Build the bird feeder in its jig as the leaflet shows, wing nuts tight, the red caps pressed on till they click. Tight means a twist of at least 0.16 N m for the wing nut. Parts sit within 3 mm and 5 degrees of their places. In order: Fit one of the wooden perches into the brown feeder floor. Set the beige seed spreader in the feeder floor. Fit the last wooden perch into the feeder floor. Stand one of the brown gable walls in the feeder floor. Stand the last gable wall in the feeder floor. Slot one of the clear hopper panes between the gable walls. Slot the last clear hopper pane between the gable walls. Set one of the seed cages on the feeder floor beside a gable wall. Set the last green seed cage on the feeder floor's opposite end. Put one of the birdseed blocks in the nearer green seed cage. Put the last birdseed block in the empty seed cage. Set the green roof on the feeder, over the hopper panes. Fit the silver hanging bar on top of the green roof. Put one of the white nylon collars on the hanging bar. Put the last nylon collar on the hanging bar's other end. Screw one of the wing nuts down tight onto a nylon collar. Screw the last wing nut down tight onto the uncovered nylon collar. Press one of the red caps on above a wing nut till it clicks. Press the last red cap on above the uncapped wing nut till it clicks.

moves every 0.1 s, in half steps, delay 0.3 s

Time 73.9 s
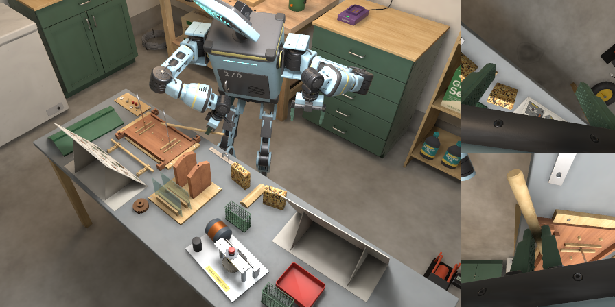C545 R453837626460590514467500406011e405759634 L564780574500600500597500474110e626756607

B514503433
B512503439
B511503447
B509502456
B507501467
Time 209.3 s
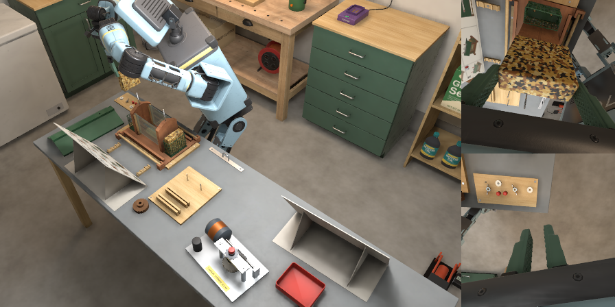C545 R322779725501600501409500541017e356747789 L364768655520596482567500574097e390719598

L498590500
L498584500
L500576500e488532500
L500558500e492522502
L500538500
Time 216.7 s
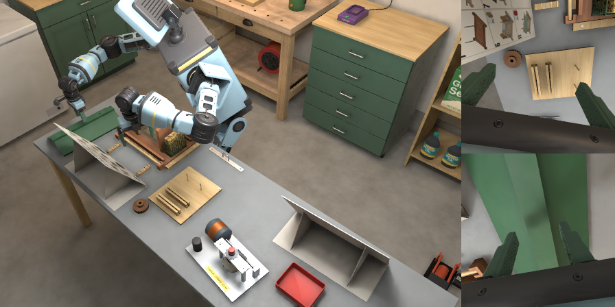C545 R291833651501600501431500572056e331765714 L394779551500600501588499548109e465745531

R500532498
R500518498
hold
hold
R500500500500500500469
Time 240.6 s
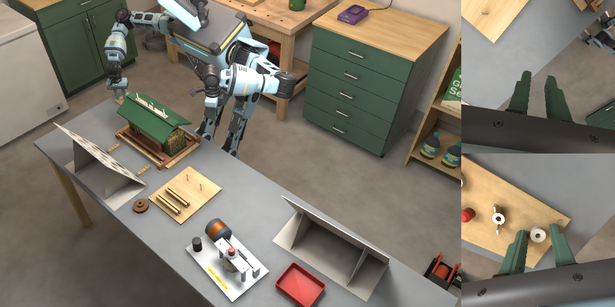C545 R325853718501600501400501497031e338762784 L472779586500600500517500599020e546744596

R500500500500500500500
hold
hold
hold
R500478500
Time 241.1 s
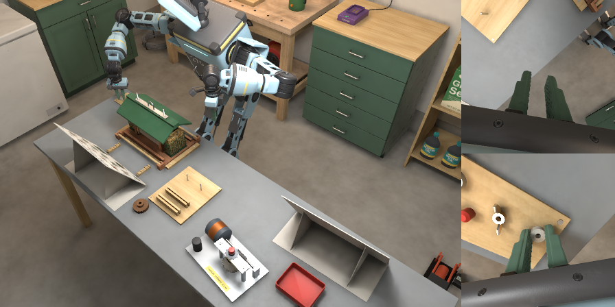C545 R325853718501600501400501497019e338763785 L472779586500600500517500599020e546744596

R502454498
R512434486500498500500
R522424468500496500500e496476492
R533426450502494500500
R543432436502492500500
R547436431500492500500
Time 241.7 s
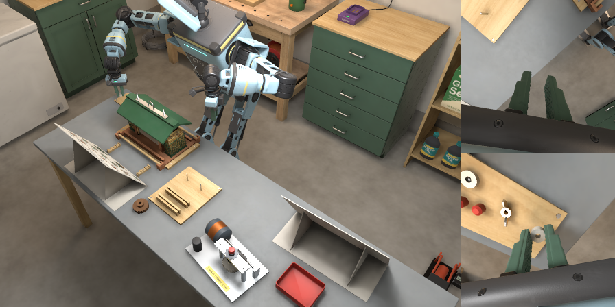C545 R327842716500600500400500496019e338759786 L472779586500600500517500599020e546744596

R547436431500492500500
R547436433500492498500
R547436433500492498500e489466434
R547436431500492500500e493460428 Le500492502
R547436431500492500500e497462428
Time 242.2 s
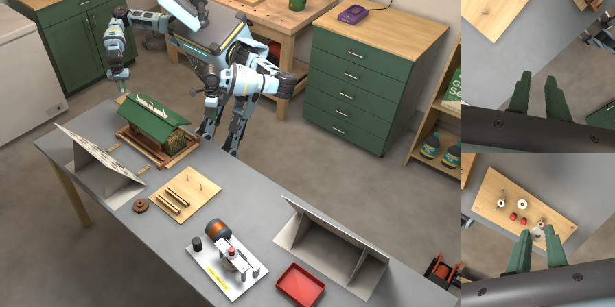C545 R339824698500600501401500489019e334753771 L472779586500600500517500599020e546744595

R547434431500492500500
R547440433500492500500
R547438429500490500500
R549442429500490498500
R551444427500490500500e521464422
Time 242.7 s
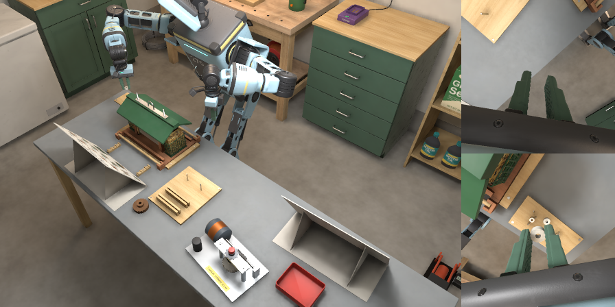C545 R351806679500600501402500482019e334742751 L472780586500600500517500599020e546743596

R551448427500492500500e527462422
R549452427498492500500
R545458430498492500500 L500500500
R537470448500494500500
R524480464500496500500
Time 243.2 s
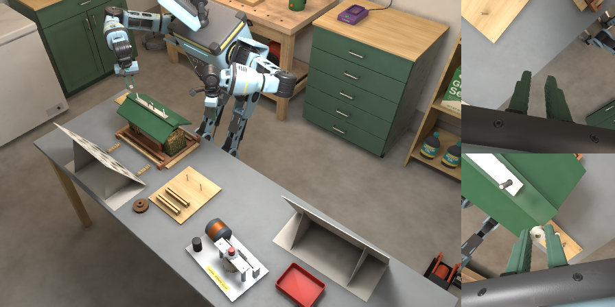C545 R365790659500600501404500473019e340733729 L472779586500600500517500599020e546743596

R512490482
hold
hold
hold
R498516500
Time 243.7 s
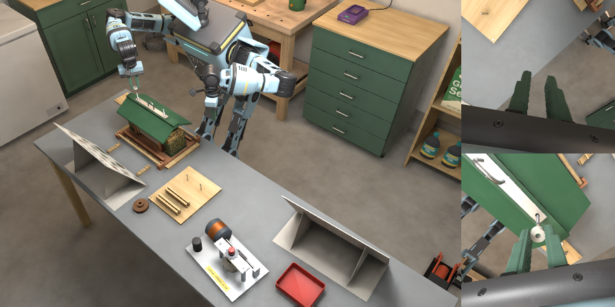C545 R372784649500600501405500469019e344731720 L472779586500600500517500599020e546743596

R498530500
R498530500
R500520500
R500516502
R500512502
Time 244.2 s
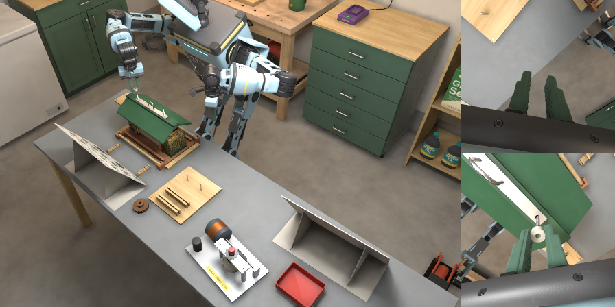C545 R371788649500600501405500469019e343733720 L472779586500600500517500599020e546743596

R500508500
hold
hold
hold
R500518500
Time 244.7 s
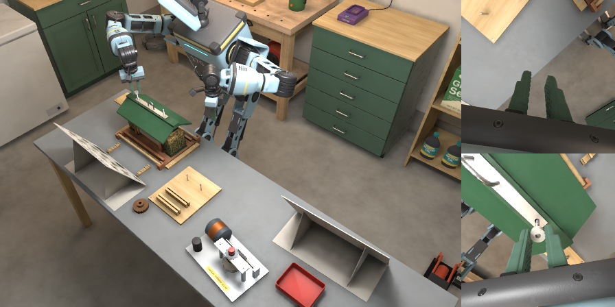C545 R371792649500600501405500469019e343735720 L472779586500600500517500599020e546743596

R500536500
R500538500e496512498
R500528500e498506500
R500520500
R500516500
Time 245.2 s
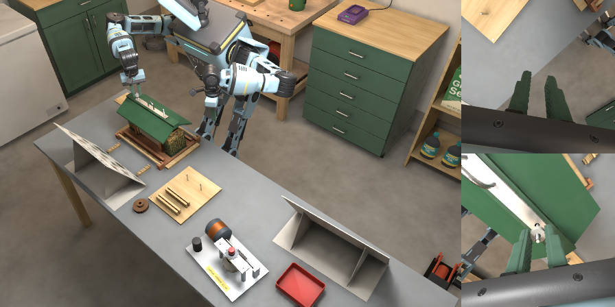C545 R371798649500600501405500469019e342737719 L472779586500600500517500599020e546743596

R500512500
hold
hold
R500502500500500500511
hold
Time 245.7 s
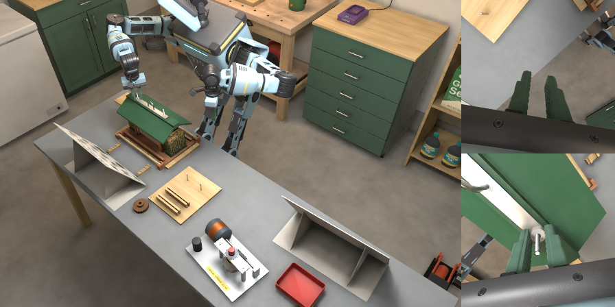C545 R371801649500600501405500469019e342738719 L472779586500600500517500599020e546743596

hold
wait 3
R500472500
R500442500
R500422500
R498422506
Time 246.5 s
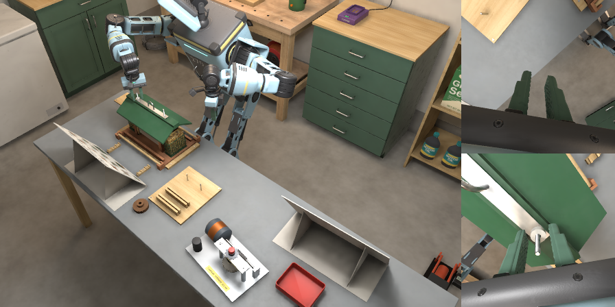C545 R371801649500600501405500469030e342738719 L472779586500600500517500599020e546743596

R482456530500504500500
R463500560500510500500e475498564
R453538575500514498500e467516578
R453556577500514498500e467530582
R457568574502512500500e471538578
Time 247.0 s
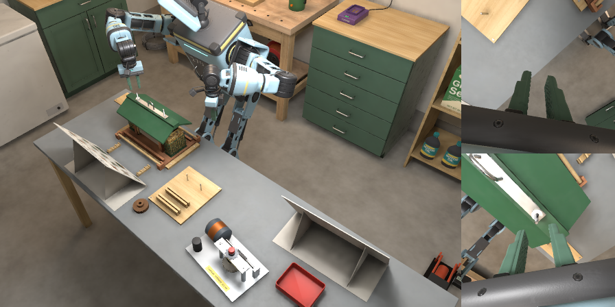C545 R369785653500600501404500471030e341732727 L473779586500600500517500599020e546743596

R459574572502512500500e477540574
R461574566500512500500e483534570
R465584562500510500500
R467588554500508500500
R469592550500508500500
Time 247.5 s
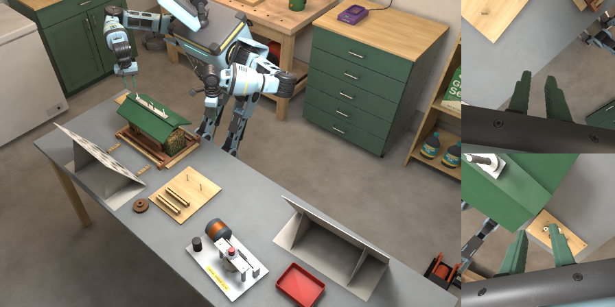C545 R357802674500600501401501484030e334741748 L472779586500600500517500599020e546743596

R471592550500508500500
R471592548500508500500
R471590546500508500500e502534536
R474584544500508500500e504530528
R480562534500506502500e504524522
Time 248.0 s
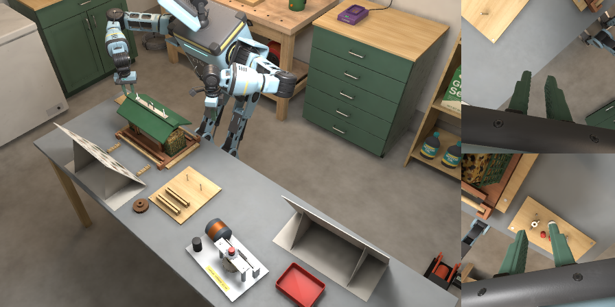C545 R349827688501600501400501492030e332754762 L472779586500600500517500599020e546743596

R488544524e502516514
R494522512500502500500
hold
hold
hold
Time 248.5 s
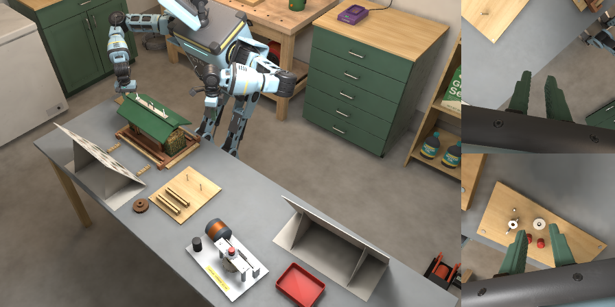C545 R343845698501600501400501497030e333759767 L472780586500600500517500599020e546743596

R500520500
R500540500
R500542500500500502500
R502532498
R500518498
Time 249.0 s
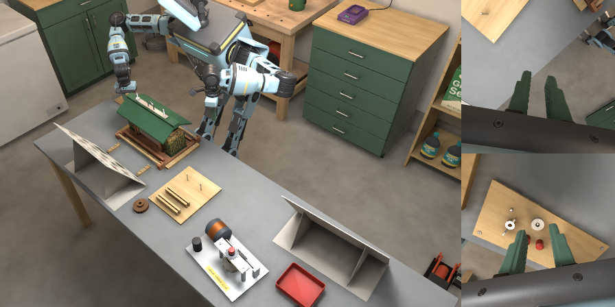C545 R343849698501600501400501497030e333761766 L472779586500600500517500599020e546743596

R500506500
hold
R500500500500500500480
hold
hold
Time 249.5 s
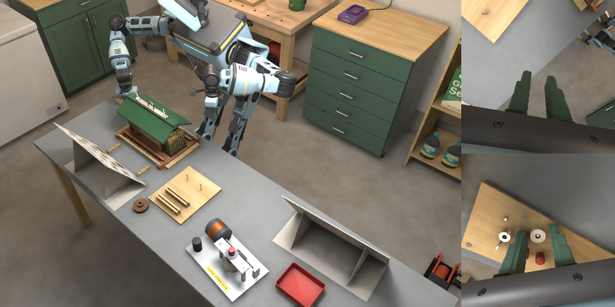C545 R343853698500600501400500497030e333763765 L472779586500600500517500599020e546743596

hold
hold
hold
R500476500
R500450500
R504424496500498500500e502468514
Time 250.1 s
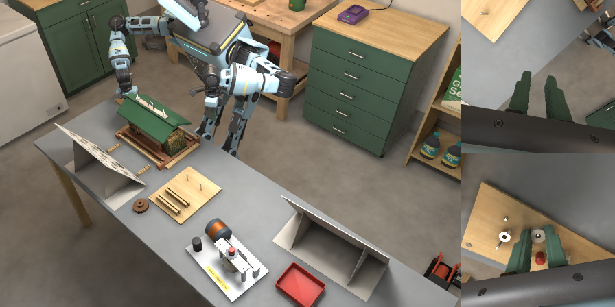C545 R343853698500600501400500497019e333763765 L472779586500600500517500599020e546743596

R512408486500496500500e500458508
R524404470500492500500
R534408458502488498500
R541410450502486498500
R541414448502484500500
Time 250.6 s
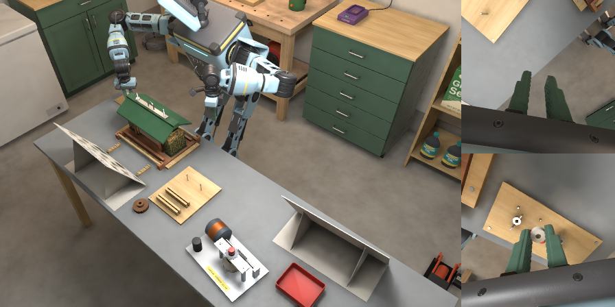C545 R346833694499600500400499494019e333755766 L472780586500600500517499599020e546744596

R543414448500484500500
R543414448500486500500e507452444
R545418444500484500500e509452436
R549426439500482500500e515458430
R555434433500482500500e521460420
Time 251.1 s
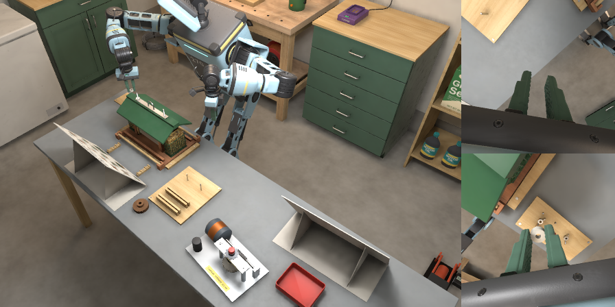C545 R357808680500600501402500480019e333744752 L472779586500600500517500599020e546743596

R557438431500482500500e525462420
R561446427500480498500e531468416
R563456423500478498500e537470414
R565470419500476500500
R567476415498476500500
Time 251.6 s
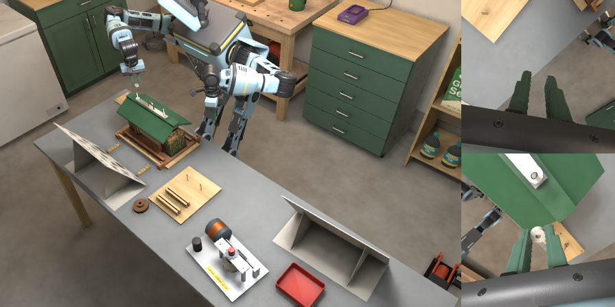C545 R372790662500600501407500463019e339733731 L472779586500600500517500599020e546743596

R569492417498476500500
R569496417498476500500
R569498415498476500500
R569498415500476500500
R565498419500476500500
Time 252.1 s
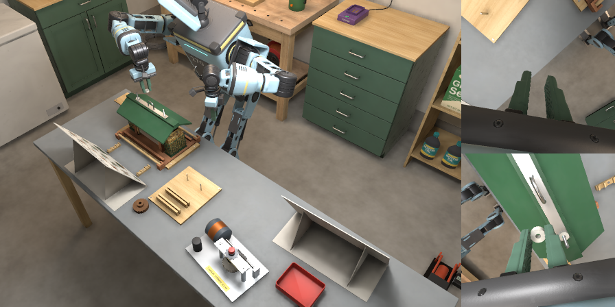C545 R390785639500600501418501443019e353731705 L472779586500600500517500599020e546743596

R561498423498478500500
R547498441498484500500
R530500460498490502500
R514500480498494500500
hold
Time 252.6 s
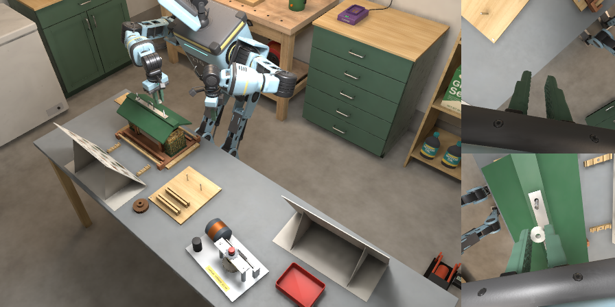C545 R407784618500600502432501427019e373734686 L473779586500600500517500599020e546743596

hold
hold
R500514498
R498530498
R498530500
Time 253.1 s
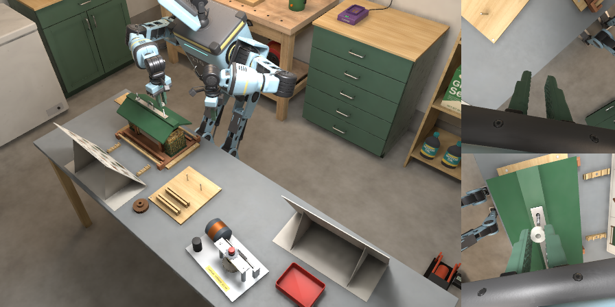C545 R409784615500600501433501425019e376734684 L472779586500600500517500599020e546743596

R498522502
R500516500
R500512500
R500506500
hold
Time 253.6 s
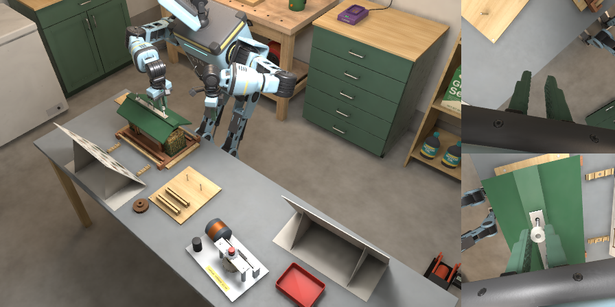C545 R409791615500600501433501425019e375737684 L472779586500600500517500599020e546743596

hold
R500514500e502498498
R500530500500500502500e498504502
R500534500
R500532500
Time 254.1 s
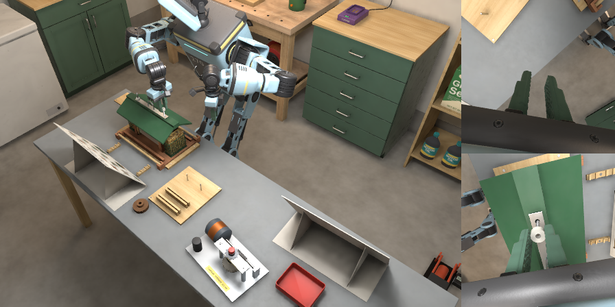C545 R409793615500600501433501425019e375738684 L472779586500600500517500599020e546743596

R500528500
R500524500
R500512500
hold
hold
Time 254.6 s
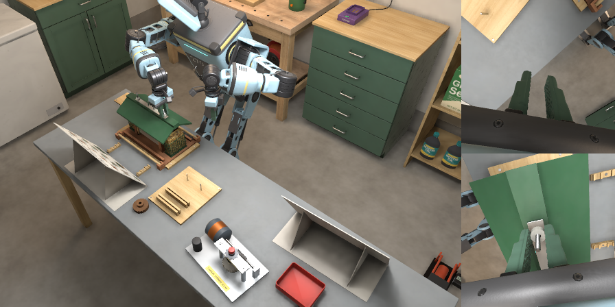C545 R409801615499600501433500425019e374741683 L472779586500600500517500599020e546743596

R500502500500500500511
hold
hold
hold
hold
hold
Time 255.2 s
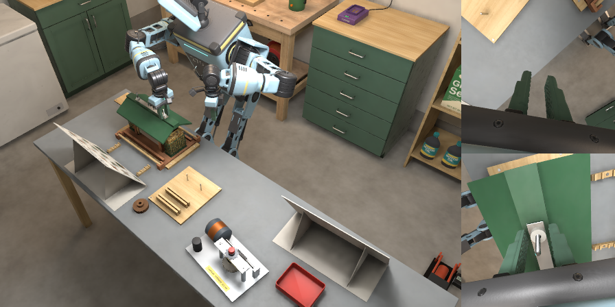C545 R409801615499600501433500425030e374741683 L472779586500600500517500599020e546743596

R500472500
R500444500
R500424500
R498422504500498500494
R488436520500486500500
R474458538500474500500
R463484550500468500500
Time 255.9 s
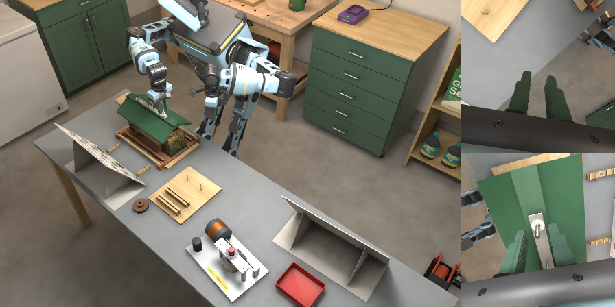C545 R409787616499600500434500425024e375734684 L472779586500600500517500599020e546743596

R461504556500464500500
R461514556502462500500
R461514556502462500500
R459514556502464500500
R459516556502464498500
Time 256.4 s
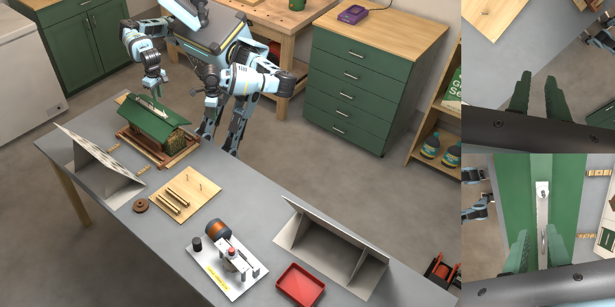C545 R401782627499600500456499410024e362732695 L472779586500600500517500599020e546743596

R461516556502462498500e453510551
R461516556500462500500
R461518556500464500500
R461520556502464500500
R461520556502462500500
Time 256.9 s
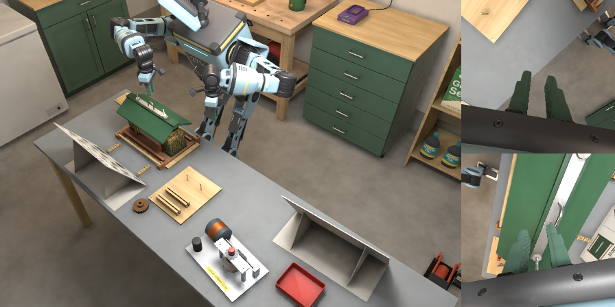C545 R390786643500600500491500400024e349736709 L472779586500600500517500599020e546743596

R461520556500462500500
R461522556500464500500
R461522556502464500500
R461522556502462502500e477516560
R459524556500462502500e479512568
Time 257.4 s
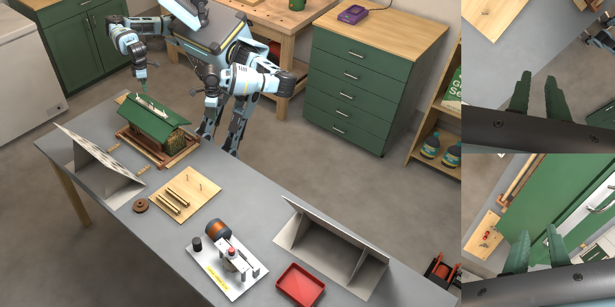C545 R379792658500600500526500404024e339742725 L472779586500600500517500599020e546743596

R461528556500464500500
R461534556502464500500
R461550556502464500500
R461562554500464500500
R465578548500468500500
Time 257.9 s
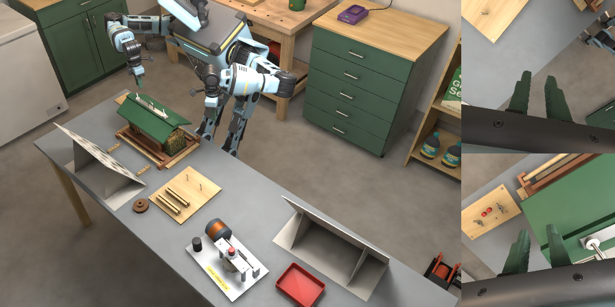C545 R369799674500600500558500419024e333747743 L472779586500600500517500599020e546743596

R472590542502472500500
R474598538502474500500e500538544
R476598536500476500500e502534542
R476594534498478502500e504532538
R478586532500480502500
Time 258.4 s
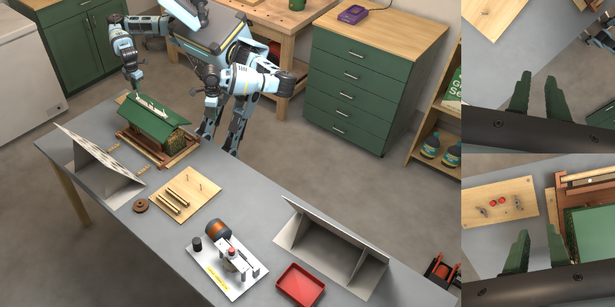C545 R360820687500600501580501440024e332759759 L472779586500600500517500599020e546743596

R484566524500484500500
R490546516500488500500
R494524508
hold
hold
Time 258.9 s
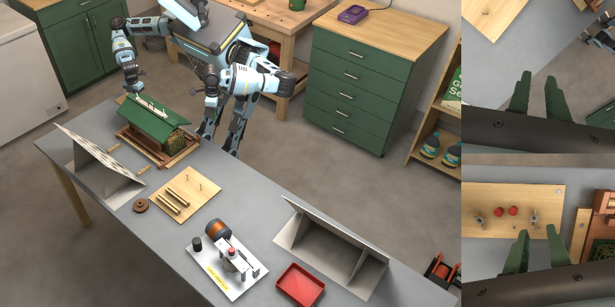C545 R354843696500600501590501457024e333766766 L472779586500600500517500599020e546743596

hold
R500514500
R500528500
R500534500
R498532500
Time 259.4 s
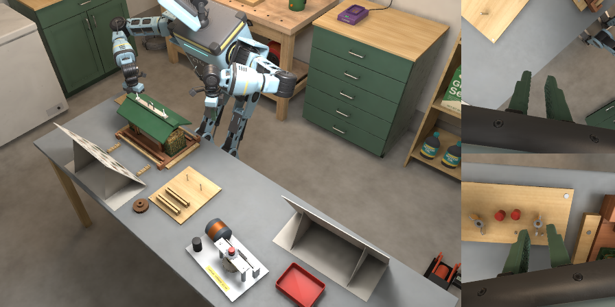C545 R354845696499600501591501458024e333767766 L472779586500600500517500599020e546743596

R500528500
R500520500
R500510500
hold
hold
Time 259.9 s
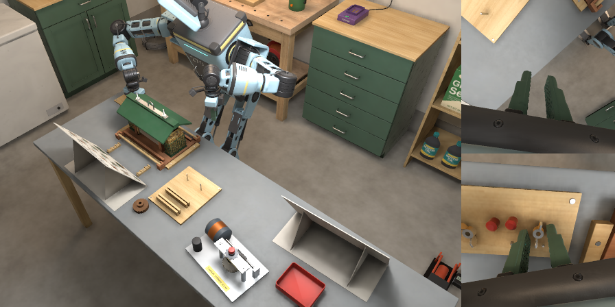C545 R354853696499600501591501458024e333770764 L472779586500600500517500599020e546743596

R500500500500502498483
hold
R500500500500500500500
hold
hold
hold
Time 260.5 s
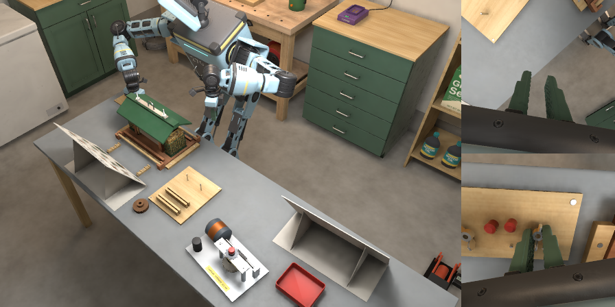C545 R354853696500600501590500457013e333771764 L472779586500600500517500599020e546743596

R500478500
R500452498
R502426496500498500500
R504408490e496458504
R508402474500494500500
R514404462502490500500
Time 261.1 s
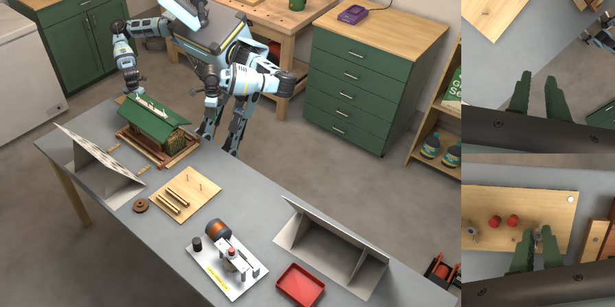C545 R354846696500600501590500457012e333767766 L472779586500600500517500599020e546743596

R518404456502490500500
R519404452500490500500
R521406450500488500500e501454446
R521410448500488500500
R523416438500486500500
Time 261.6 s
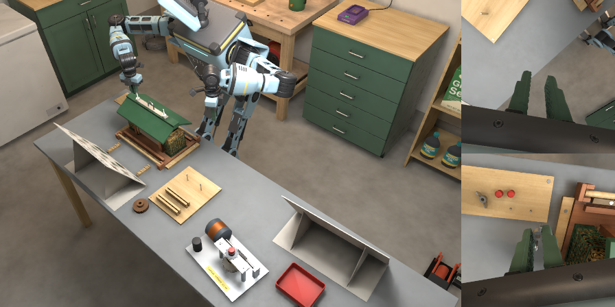C545 R358817685500600500594501465012e332756757 L472779586500600500517500599020e546743596

R527426430500484498500
R531434422500482500500
R533444416500480500500e525464410
R533452416500480500500
R531456420498482500500
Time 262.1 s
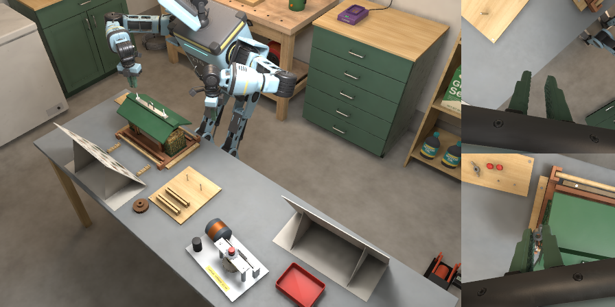C545 R364795668500600501598500479012e334746738 L472779586500600500517500599020e546743596

R525470440498486500500
R514486462500490500500
R506496482
hold
R500500500498500500500
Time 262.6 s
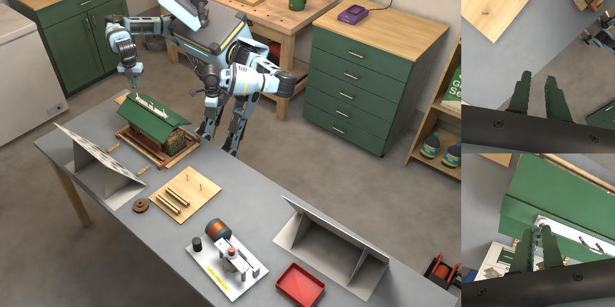C545 R371785650500600501600500493012e342740719 L472779586500600500517500599020e546743596

hold
R500502500
R500514500
R498526500500500502500
R498526500
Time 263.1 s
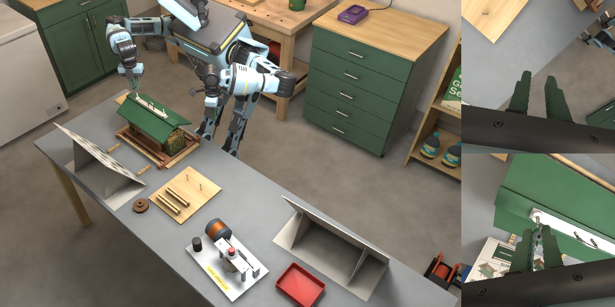C545 R372785649500600500600500494012e342740719 L472779586500600500517500599020e546743596

R500518500
R500514500
R500512500
hold
hold
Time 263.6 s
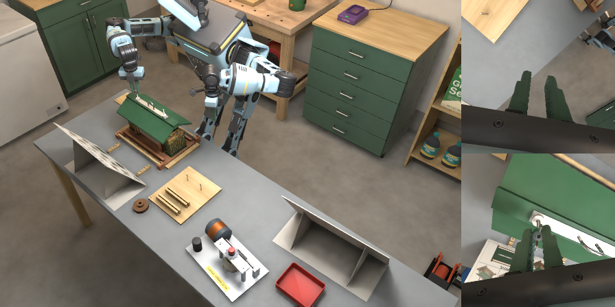C545 R371790649499600500600501494012e341743719 L472779586500600500517500599020e546743596

hold
R500516500
R500534500
R500534500
R500524500
